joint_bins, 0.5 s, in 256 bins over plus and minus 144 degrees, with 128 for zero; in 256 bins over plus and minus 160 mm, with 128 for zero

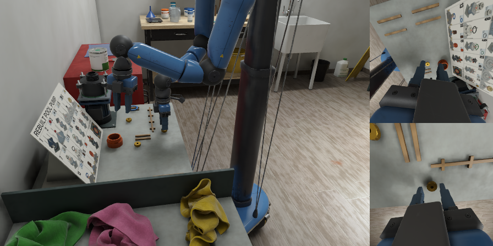R joints -38 -7 84 0 -77 36, 309 -36 41, 0 0 -100, 3 -100 0, 42. L joints -6 8 106 0 -110 68, 490 175 258, 8 0 -100, 88 -47 7, 32. Torso joints 833. Base. Camera 483 1106 724, -20 -84 -50, -97 23 1

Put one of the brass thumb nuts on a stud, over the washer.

128 129 124 128 131 128 114 128 128 128 128 128 128 86 128 128 128 128
